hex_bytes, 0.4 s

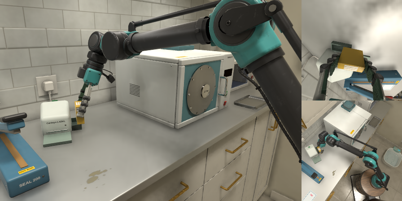R -261 287 774, -34 93 -14, 37 -1 -93, 69. Camera 1274, 1 31 95, 100 -2 0

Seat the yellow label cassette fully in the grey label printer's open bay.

78860D843800800800872
